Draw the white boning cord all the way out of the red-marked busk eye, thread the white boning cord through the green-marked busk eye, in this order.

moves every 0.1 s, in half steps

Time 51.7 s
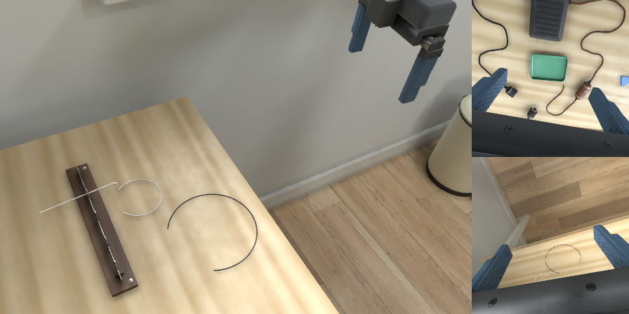C548 R556595374500600500540500408110e655514449 L506603221500600500460500592110e605563144

R503496500 L503496500
R496498499499506502500 L503496500
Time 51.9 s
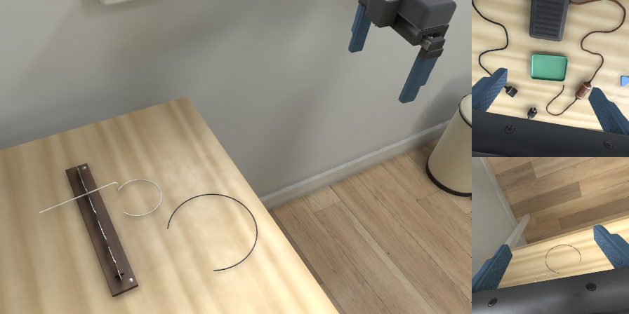C548 R556595374500600500539500408110e655514449 L506603221500600500460500592110e605563144

R486502499496514505494
R473506500496526509500
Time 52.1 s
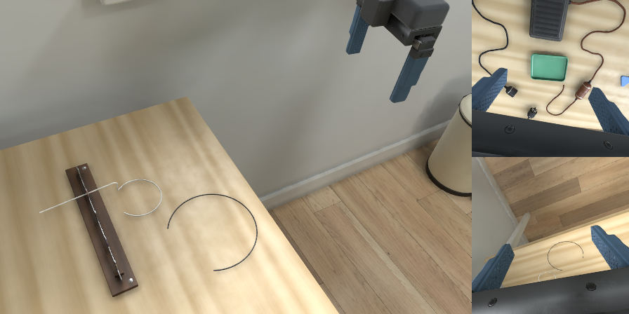C548 R553596374498600498533499406104e655514449 L506603221500600500460500592110e605563144

R459508502493538512494
R447510501488548513500
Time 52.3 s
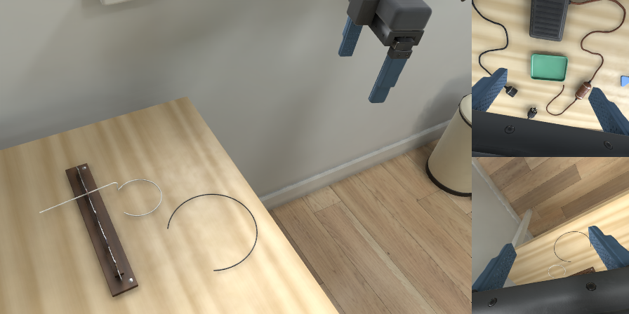C548 R548598374493600496517497401098e653513448 L506603221500600500460500592110e605563144

R440514500484554515495
R439516502483554517500
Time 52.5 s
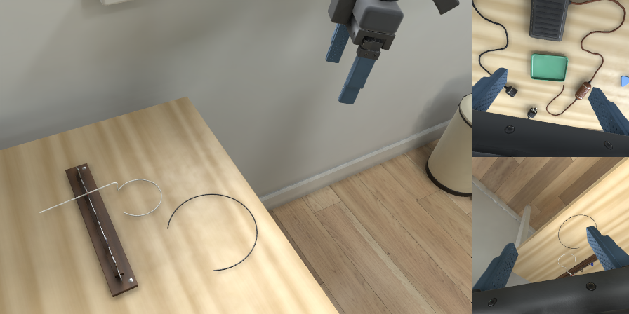C548 R541600374486599492496491400093e651513448 L506603221500600500460500592110e605563144

R439516502481554516495e464502495
R439518502478554513500e461502496
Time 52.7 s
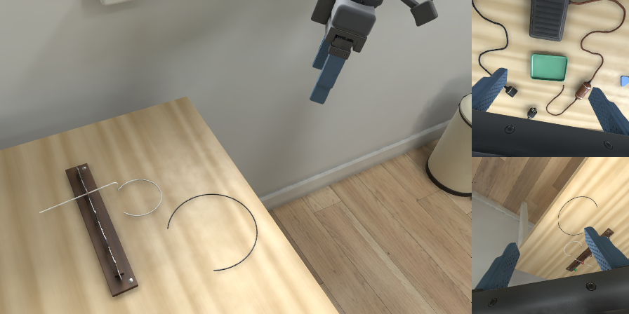C548 R535601375481597489482485403088e649513448 L506603221500600500460500592110e605563144

R439520502476556512495e458506496
R439520502474554511500
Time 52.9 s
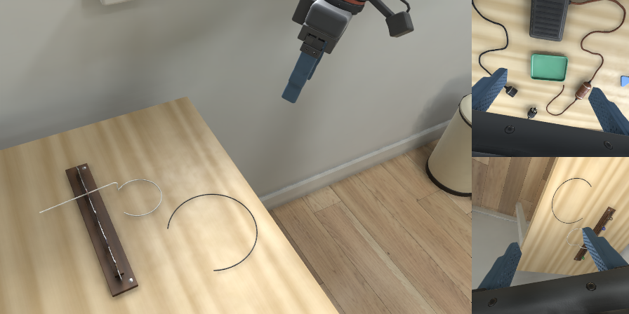C548 R527605375472595484458473413083e646513447 L506603221500600500460500592110e605563144

R440522500472554511494
R440522500470554510500
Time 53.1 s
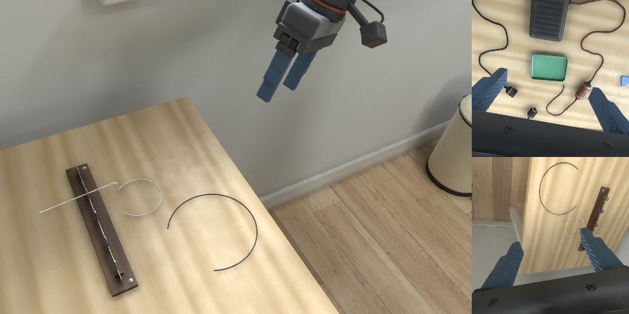C548 R520608375465592480442462427077e643514447 L506603221500600500460500592110e605563144

R442524502468552509495
R444524501468548509500
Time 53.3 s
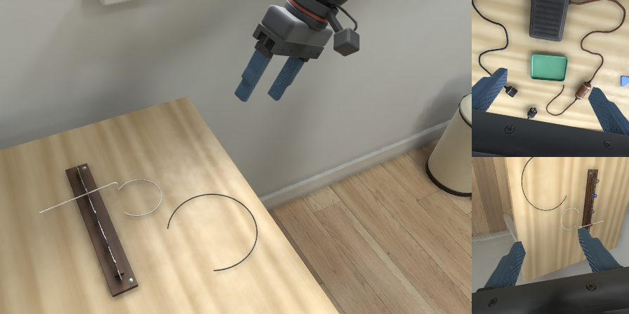C548 R515610375460589478434456440072e639515447 L506603221500600500460500592110e605563144

R443526503465550507495
R444528501464548505500e446516495
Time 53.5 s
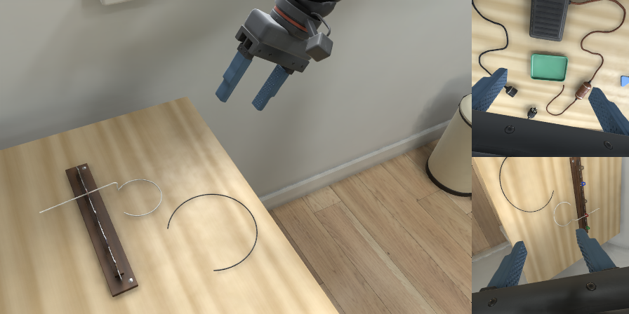C548 R508613376454585474425447460067e636516447 L506603221500600500460500592110e605563144

R446530502462546504494e446514492
R447530501460546503500e445518494
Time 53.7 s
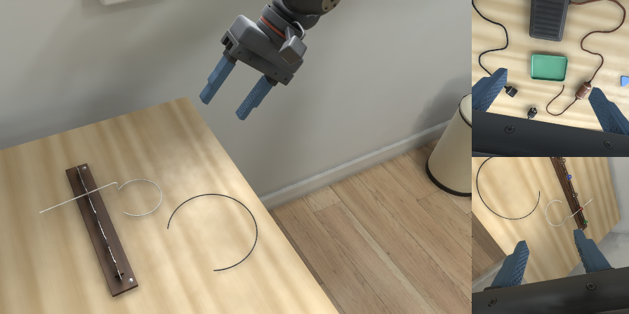C548 R500618376447579471420442487061e631516446 L506603221500600500460500592110e605563144

R449532502458544504495e442520492
R454530501459540502500e441514489
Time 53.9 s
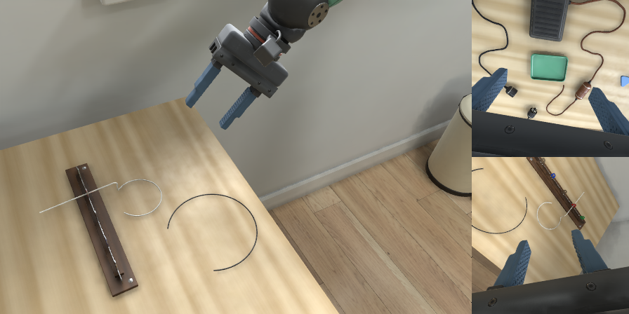C548 R494622376441574467420441510056e626517445 L506603221500600500460500592110e605563144

R460528500463534503500e440510483
R464524501466530502495e441504479
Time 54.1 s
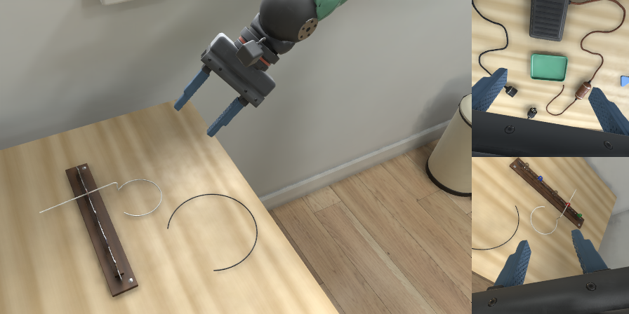C548 R489625376437569465423443528051e621517443 L506603221500600500460500592110e606563143

R477516501477520501500e451504482
R488506499487512500500e465504487
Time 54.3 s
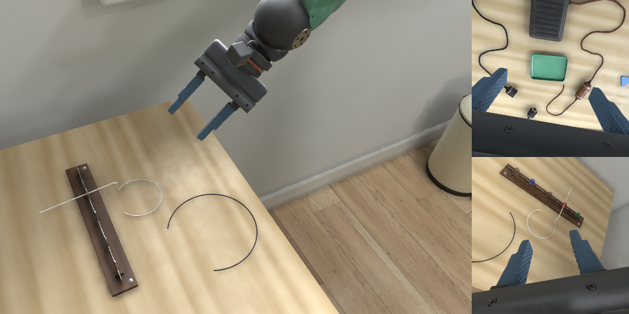C548 R487627377435567464424446537051e617515440 L506603221500600500460500592110e606563143

R496502499490508500500e467496481
R498504503490508500500e449458445
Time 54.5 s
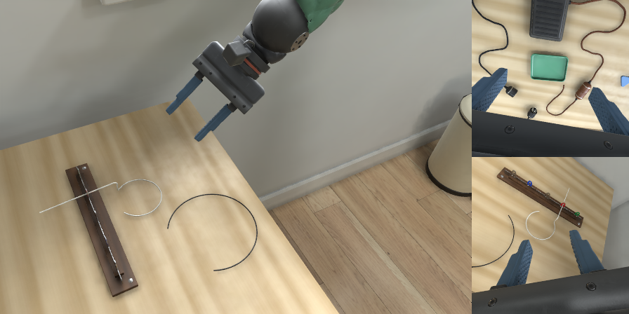C548 R486628377434566464425447540051e615513438 L506603221500600500460500592110e606563143

R496504502492508501500e426428405
R493506492493506500500e427448414
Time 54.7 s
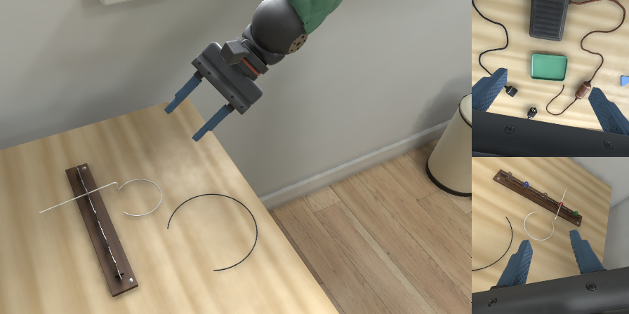C548 R485628377433564463427449545051e609503427 L506603221500600500460500592110e606563143

R493506492493506500500e453494463
R496504499492506501500e474522501
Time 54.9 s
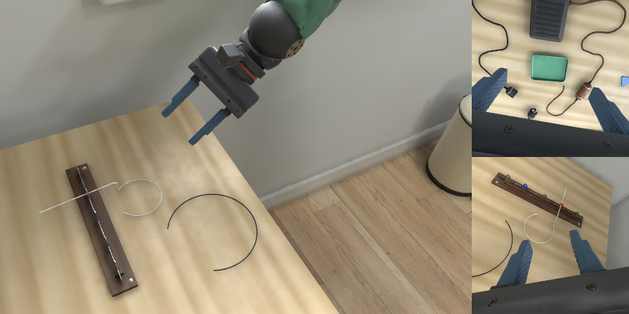C548 R484630376432563463428451548051e605500421 L506603220500600500460500592110e605563144

R496504502490506500500
R494502501490506500500
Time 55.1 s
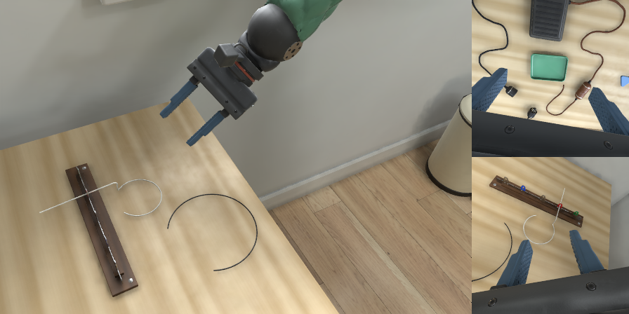C548 R483630377431562462429453552051e605502423 L506602221500600500460500592110e605563143

R491504498490508500495e482538521
R480516497476516499500e475562534
